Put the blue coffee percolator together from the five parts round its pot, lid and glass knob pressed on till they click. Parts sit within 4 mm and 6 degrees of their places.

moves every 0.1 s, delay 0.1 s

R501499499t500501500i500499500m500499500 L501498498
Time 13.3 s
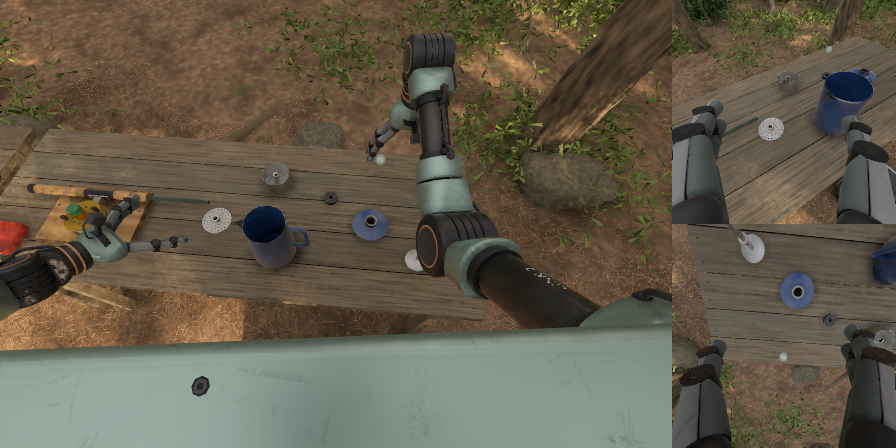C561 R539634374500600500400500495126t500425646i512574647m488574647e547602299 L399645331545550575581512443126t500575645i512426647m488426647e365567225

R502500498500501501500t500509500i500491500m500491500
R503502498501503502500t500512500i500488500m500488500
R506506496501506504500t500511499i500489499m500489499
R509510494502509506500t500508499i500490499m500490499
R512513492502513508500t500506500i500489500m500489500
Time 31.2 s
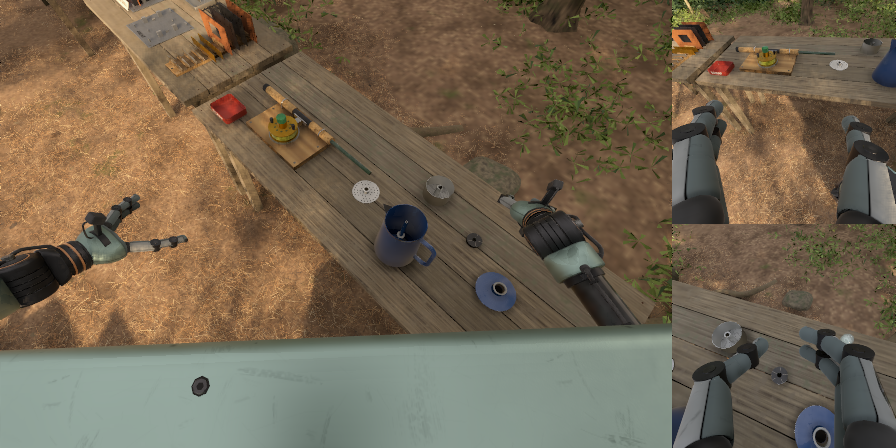C561 R614653350532564570591500458034t500474646i512525647m488525647e613605233 L399645331545550574581512443126t500575645i512426647m488426647e365567226

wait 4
R499499499
hold
hold
hold
B503501505
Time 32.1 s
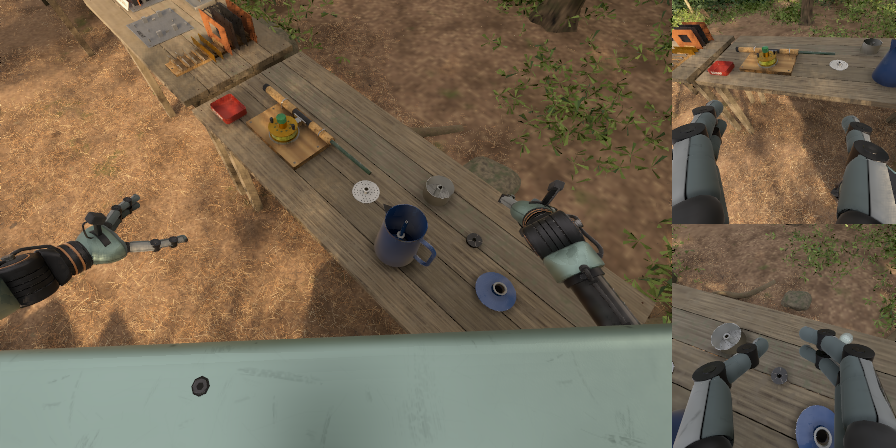C561 R614653350533564569590500457034t500474646i512525647m488525647e613605233 L399645331545550574581512443126t500575645i512426647m488426647e365567226

B512503519
B523507537
B532509551
B534510555
B530509548
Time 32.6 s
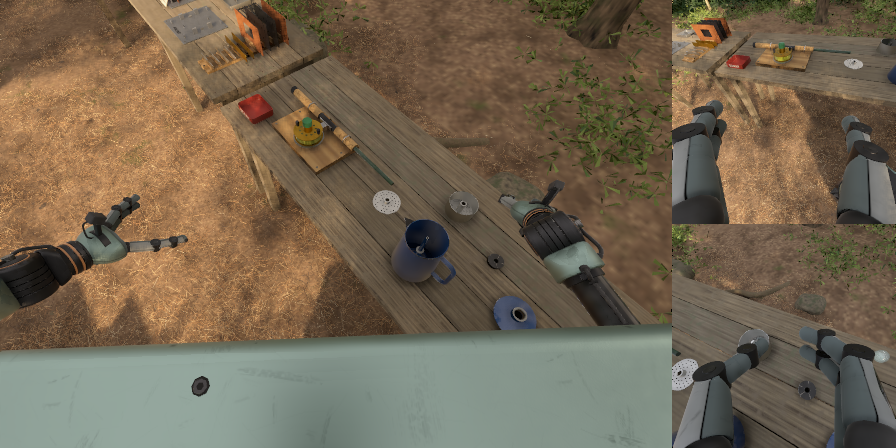C561 R614653351533564570590500457034t500474646i512525647m488525647e613605230 L399645332544550575581512443126t500575645i512426647m488426647e365567228

B521507534
R501498495500500500500
R502497492
hold
hold
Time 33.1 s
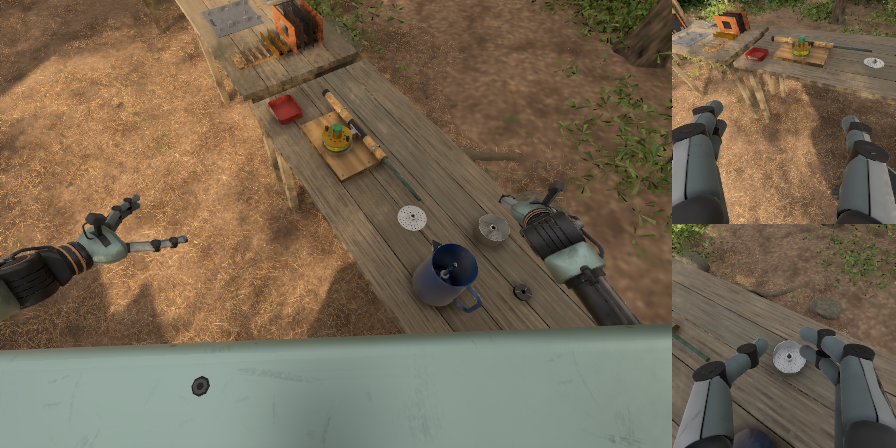C561 R615653349533564569590500457034t500474646i512525647m488525647e614605232 L399646331545550574581512443126t500575645i512426647m488426647e366567225

hold
hold
hold
hold
hold
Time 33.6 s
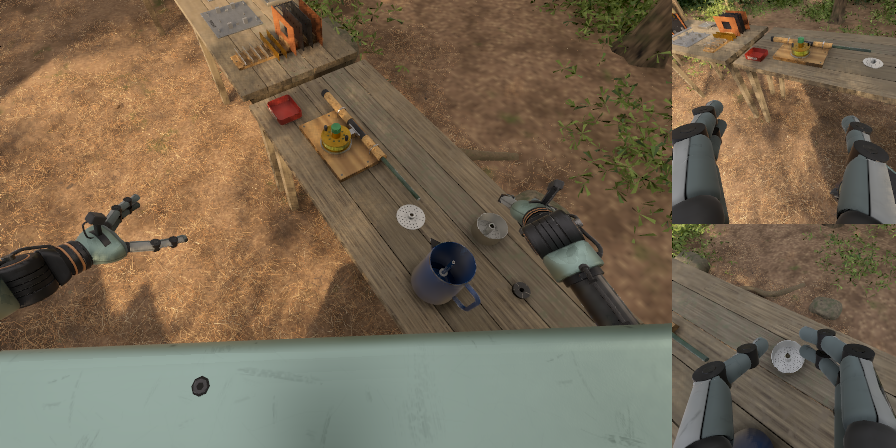C561 R614653350533565569590500457034t500474646i512525647m488525647e613606232 L399645331545550574581512443126t500575645i512426647m488426647e365567225

hold
R502503499499500501500 L501498498
R502509503496500502500
R503517506492501503500
R504524507489501505500
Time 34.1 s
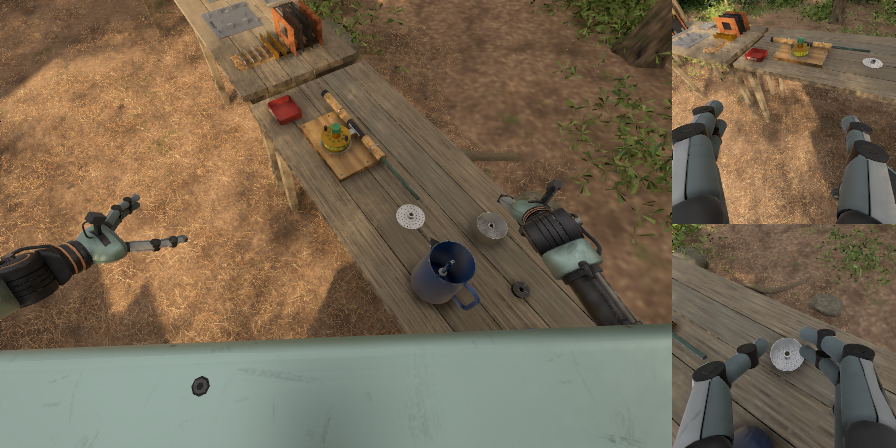C561 R615656351532567567590500457034t500474646i512525647m488525647e612606234 L399645332544550574581512443126t500575645i512426647m488426647e365567226

R505530508486501506500
R506534509484500507500
R506534509484500508500
R506533508483500509500
R505532507483500509500
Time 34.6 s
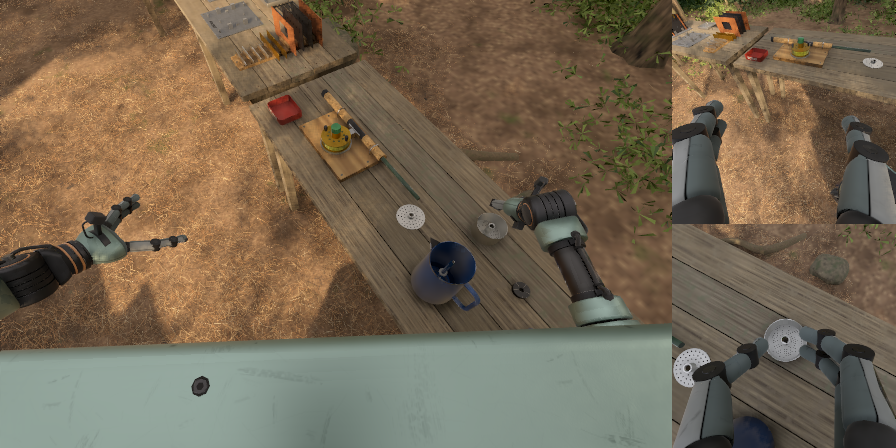C561 R617673355524585546590499456034t500474646i512525647m488525647e605612248 L399645332544550574581512443126t500575645i512426647m488426647e365567226

R505530507484500509500
R505527505486500508500
R504522503488500507500
R502514501491499504500
R501507500495499503500
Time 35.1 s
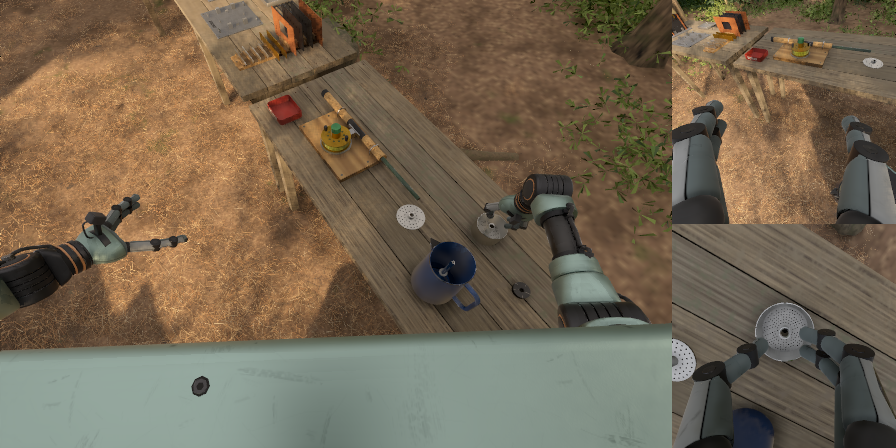C561 R619687358510597522590500457034t500474646i512525647m488525647e598612267 L399645331544550574581512443126t500575645i512426647m488426647e365567225

R501503499497500501500
hold
hold
hold
R501502499t500505500i500496500m500495500
R501505499t500506499i500495499m500495499
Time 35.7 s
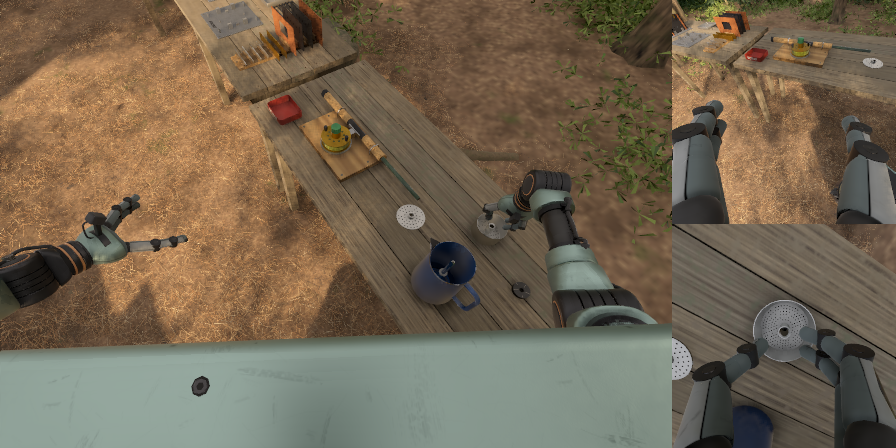C561 R619689358509598519590500457034t500474646i512525647m488525647e596611272 L399645331545550574581512443126t500575645i512426647m488426647e365567225

R501510500t500503500i500496500
R501514501t500506498i500495498m500494498
R501517501t500500501i500499500m500499500
R501517501t500499500i500501500
R501514501m500502501
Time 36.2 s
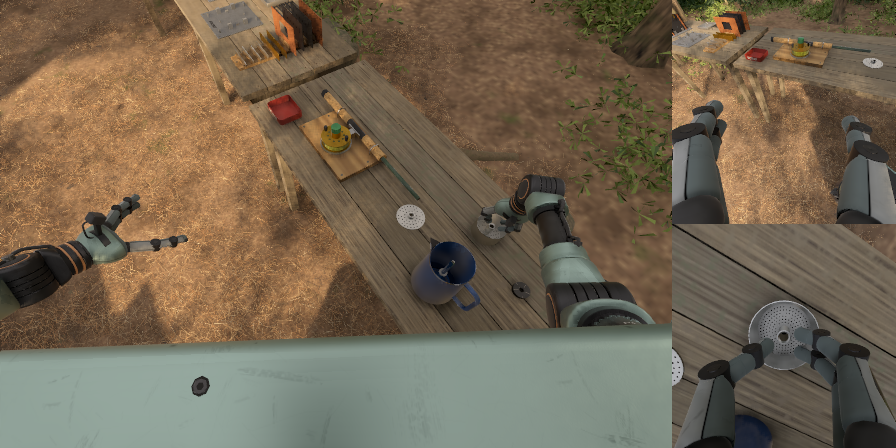C561 R619696358509598518590500457022t500480645i512519646m488519646e594611276 L399645331545550574581512443126t500575645i512426647m488426647e365567225

R501511501t500504500i500497500m500497500
R501507500m500495500
R500503499i500496500
Rt500505500i500496500m500495500
Ri500496500m500496500
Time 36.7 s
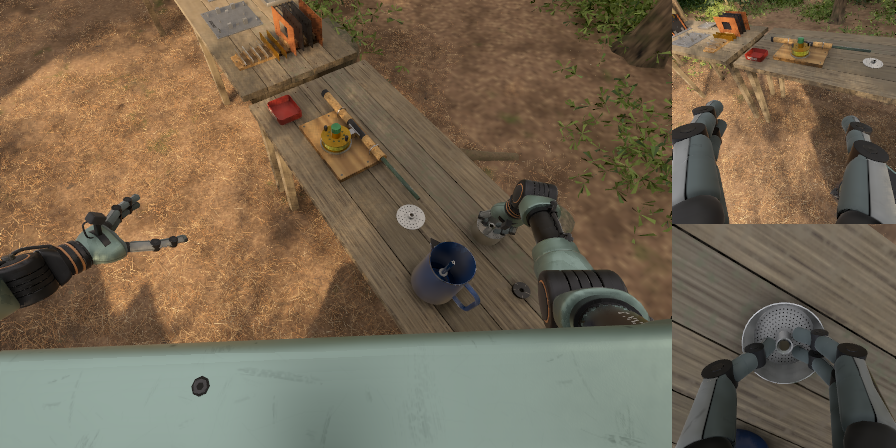C561 R620700359509598519590500457016t500483645i512517646m488516646e592610279 L399645331545550574581512443126t500575645i512426647m488426647e365567225

R501500499i500496500
Rt500503499i500499500m500497499
Rt500509496i500495498m500493497
Rt500514493i500492496m500489495
Rt500512495i500493497m500491496
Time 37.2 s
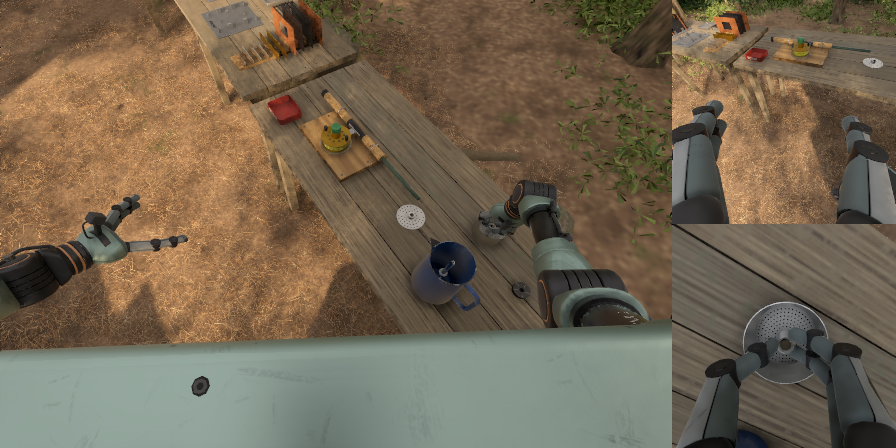C561 R620700359509598519590500457010t500486645i512513646m488513647e592610279 L399645331545550574581512443126t500575645i512426647m488426647e365567225

Rt500509497i500495499m500492498
R500498499i500495498m500491497
R500495499
R500491499m500492497
R500484498i500496498
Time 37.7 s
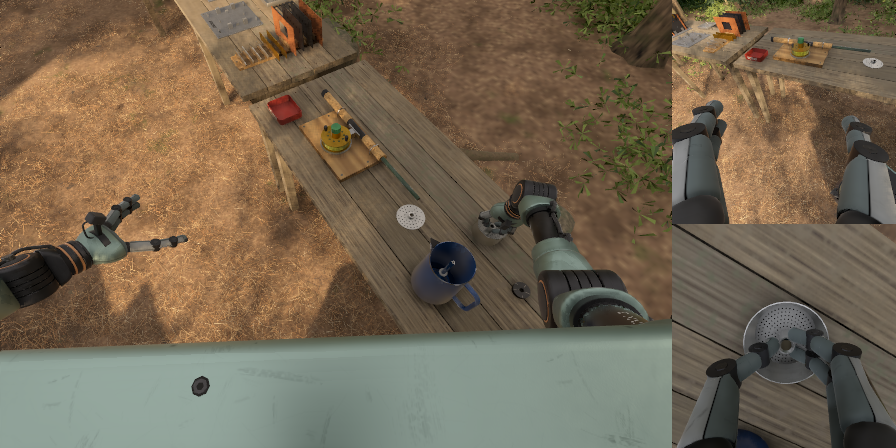C561 R620700359509598519590500457009t500487645i512512646m488513646e592610279 L399645331545550574581512443126t500575645i512426647m488426647e365567225

R498476497500498501500t500508497i500496499
R493468494500495501500t500507497m500493497
R488462490500492500500t500508497m500492497
R482460485500489500500
R478458482500486500500t500509496i500494498m500491497
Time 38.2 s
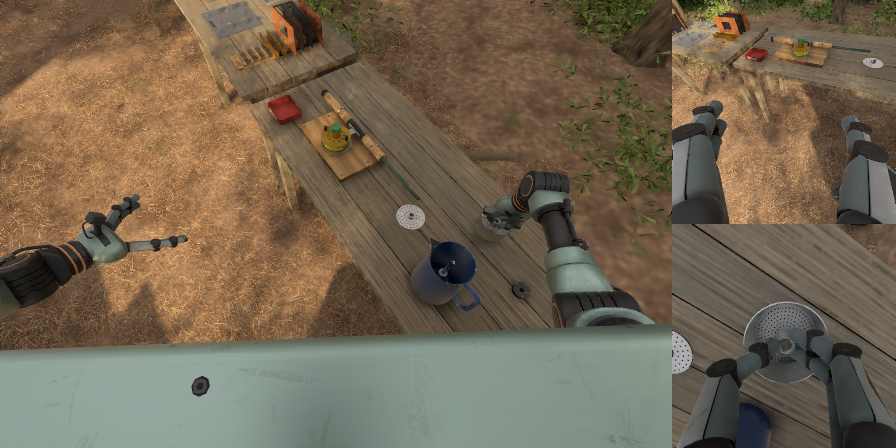C561 R617687357508598519593500463009t500487645i512513646m488513646e597612269 L399645331545550574581512443126t500575645i512426647m488426647e365567225

R475457480499484501500t500510496
R475457479499484501500
R474455479499484501500t500509496
R474458478499484501500
R472460476499483501500
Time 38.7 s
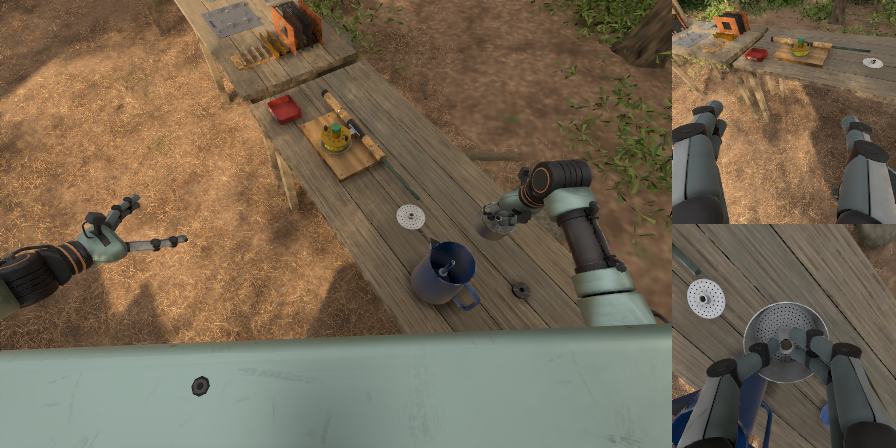C561 R604665347502598520599500488009t500487645i512513646m488513647e606610256 L399645331545550574581512443126t500575645i512426647m488426647e365567225

R471466473499483500500
R469474468499484500500
R467482464499485500500
R467491460499486501500
R468497458499486501500
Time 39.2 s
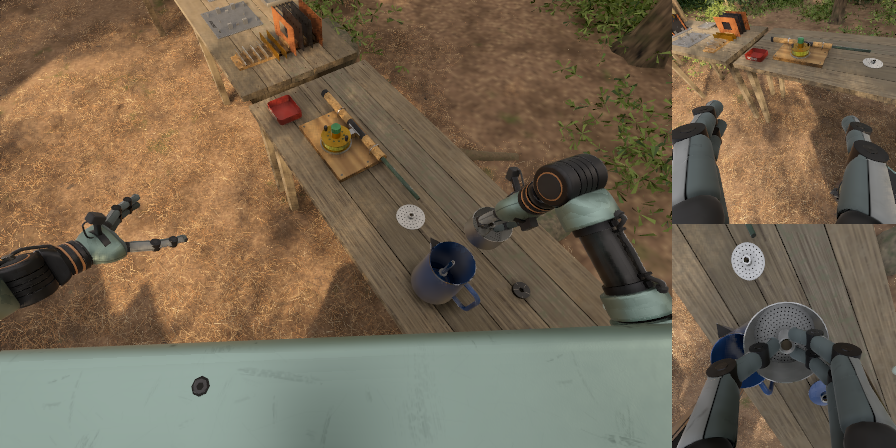C561 R589650332497598518599499517009t500487645i512513646m488513647e613606246 L399645331545550574581512443126t500575645i512426647m488426647e365567225

R472501459499488501500
R477502465500490500500
R484503474500492500500
R491502485
R496500492499498501500
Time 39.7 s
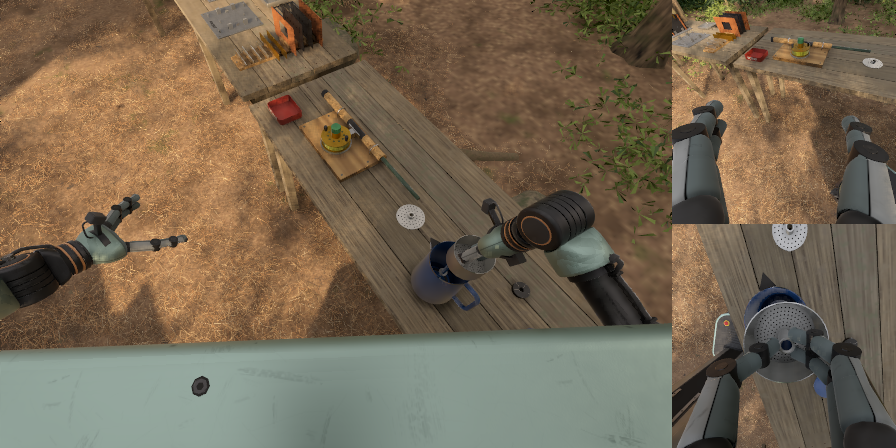C561 R576650314494598517593499536009t500487645i512513646m488513647e613605234 L399645332545550574581512443126t500575645i512426647m488426647e365567226

hold
R501500499
hold
hold
Rt500508497m500490496
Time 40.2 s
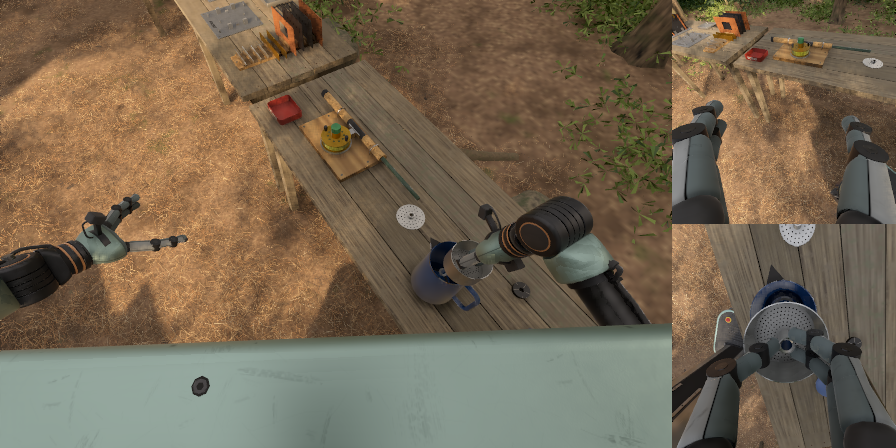C561 R574651312493598516593501538009t500487645i512513646m488513647e613605232 L399645332545550574581512443126t500575645i512426647m488426647e365567226

hold
R499500501500500499500
R498502504
R495505508501500498500
R493508510501500497500
R492511510501500497500
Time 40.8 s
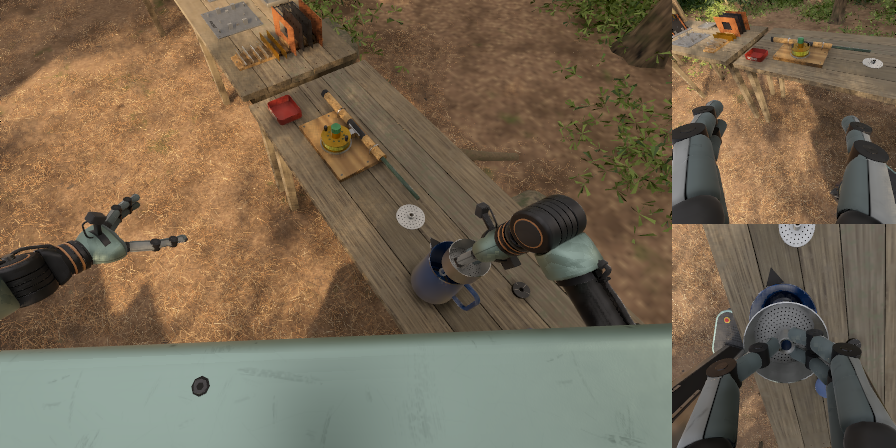C561 R573652314494598516592499538009t500487645i512513646m488513646e606610233 L399645332544550574581512443126t500575645i512426647m488426647e365567226

R493513508
R497516504500500498500
R500519501
R501524499
R501528498
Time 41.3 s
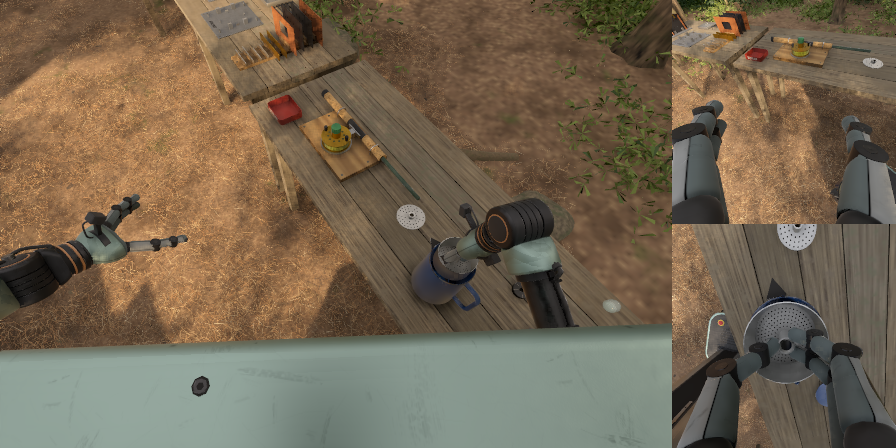C561 R571660318498599517592495538009t500487645i512513646m488513646e590619233 L399645332545550574581512443126t500575645i512426647m488426647e365567226

R501529498
R501527498
R501521499
R501514499t500507498i500496499m500492497
R501508499t500505498i500498499m500493497
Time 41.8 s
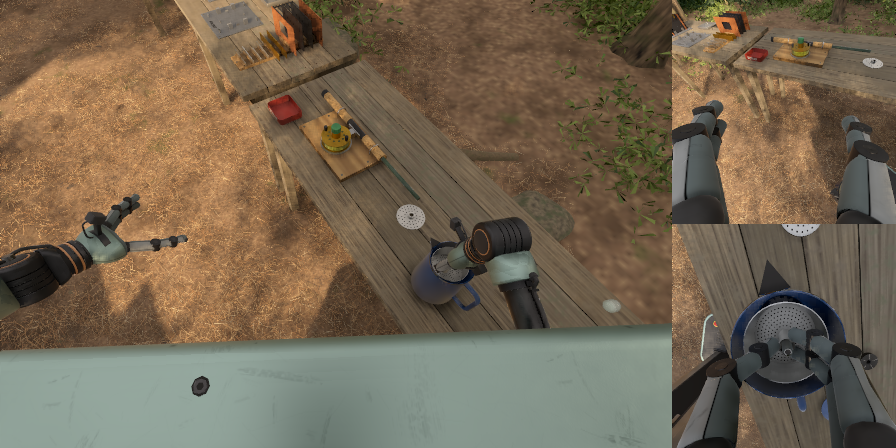C561 R571674318498599517592495538009t500487645i512513646m488513646e584621230 L399645332545550574581512443126t500575645i512426647m488426647e365567226

R501504499
Rt500505498
R500500499m500494498
hold
Ri500497499m500493497
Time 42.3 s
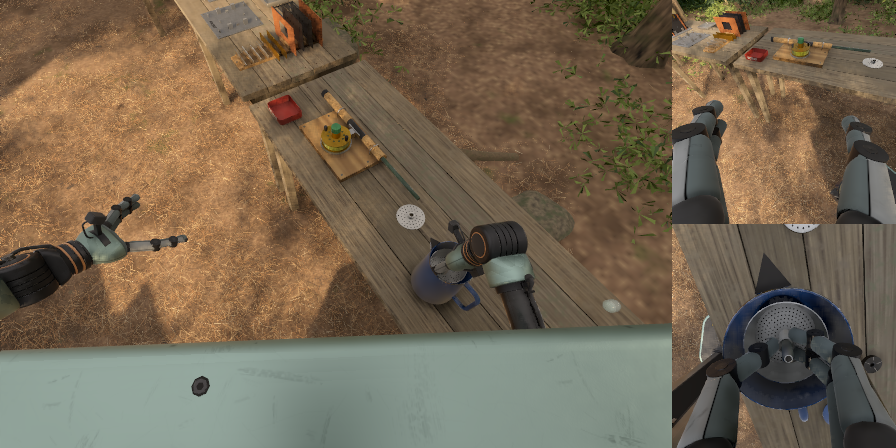C561 R571676318498599517592495538010t500486645i512513646m488513646e583621229 L399645332545550574581512443126t500575645i512426647m488426647e365567226

Rm500494498
R501499499t500502500i500499500m500498500 L501496501501500500500
Rt500499500i500501500m500501500 L501493505502500500500
Rt500498500i500502500m500502500 L500487511504500500500
R500498499t500497500i500503500m500502500 L500481516505500501500
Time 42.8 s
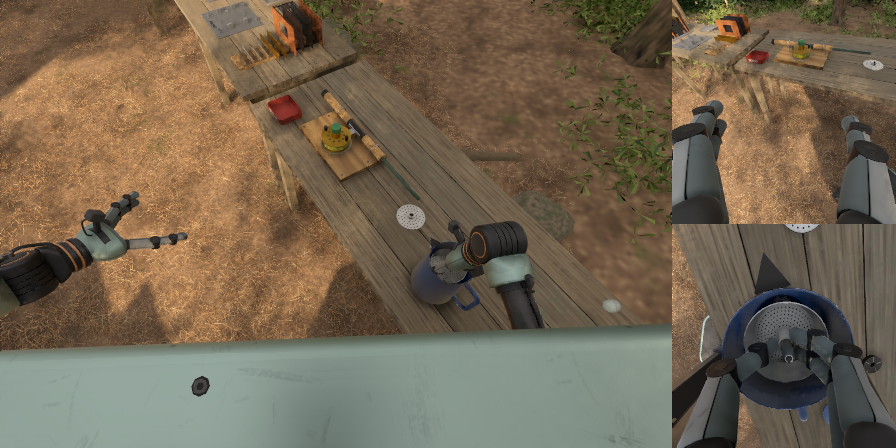C561 R571676318498599517592495538012t500485646i512514646m488514647e584621229 L399643333545548575581513443126t500575645i512426647m488426647e365567226

R500496499 L500475520507500501500
R501494499i500501500 L500472523508500500500
R501486499i500499500 L499471523508500500500
R501476499 L500469523508500500500
R500465501501500500500i500500501 L500468521508500501500
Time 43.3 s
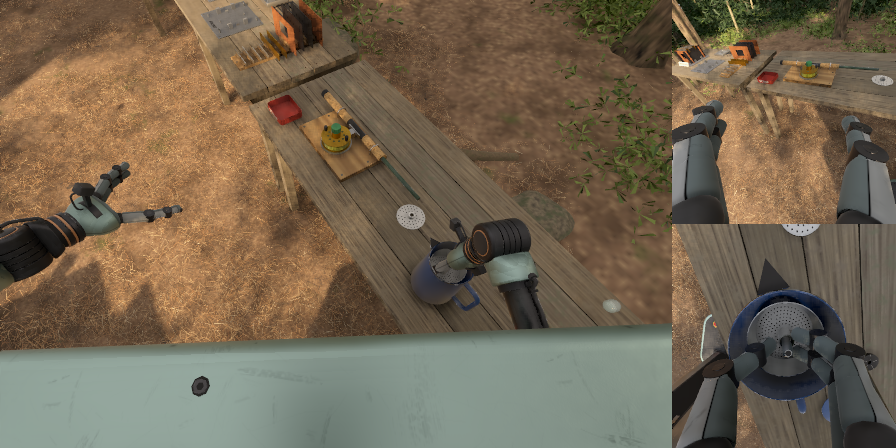C561 R571672318498599517592495538016t500483646i512516646m488516647e584621229 L398630345544539581581520445126t500575645i512426647m488426647e365567229

R500460503503501501500i500501500 L501468520509500500500
R499458509506502501500i500501500 L500467520509500500500
R497461516509504501500t500497500i500503500m500503500 L500467519508500500500
R494465524513506502500t500490499i500510500m500510499 L500466518508500501500
R493467530516508503500 L500466517508500501500
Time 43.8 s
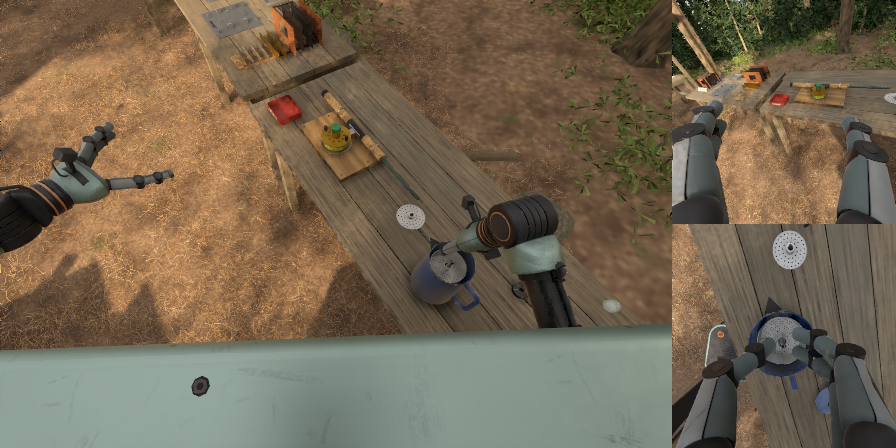C561 R569652323498596527594493533019t500481646i512518647m488517647e591619233 L398614356544528585581528449126t500575645i512426647m488426647e364567232

R493469533517508503500t500494500m500507500 L500470514508499500500
R493468535518508504500 L500474511507499500500
R494467536518509504500 L501480507505500500500
R494466536517510505500 L501487504503500500500
R494463539517510505500 L501493501
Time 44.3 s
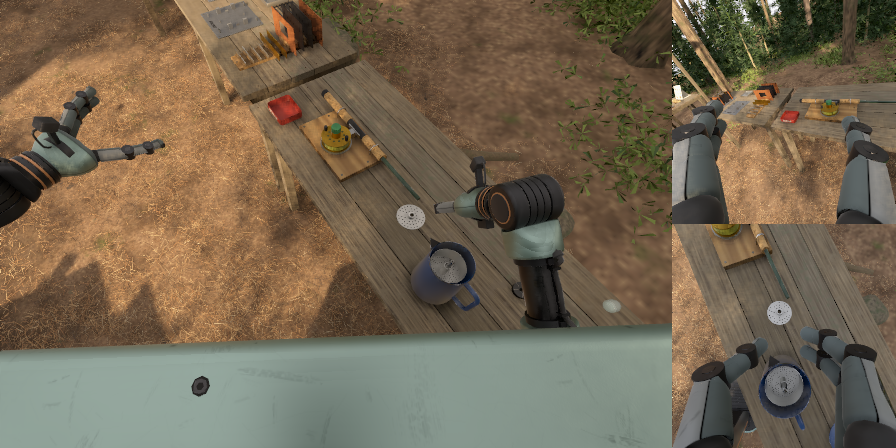C561 R565634344498582557599492514036t500473646i512526646m488526647e583623242 L398600362544518588581535452126t500575645i512426647m488426647e364567235

R494464538517509505500
R495466536516509505500
R496470530513507505500
R498477522509505503500
R500486513506503502500
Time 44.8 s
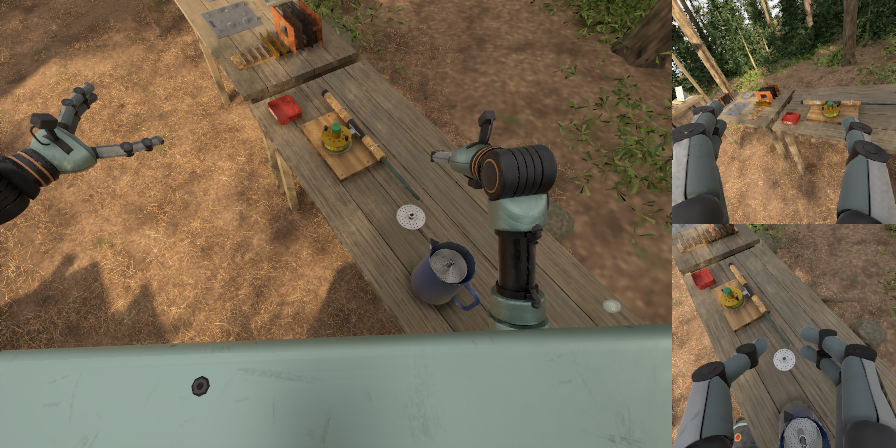C561 R563618361501567574600499500036t500473646i512526646m488526647e573624251 L398600363544518588581535453126t500575645i512426647m488426647e365567235

R501494505503502501500
R501498500
hold
hold
hold
hold
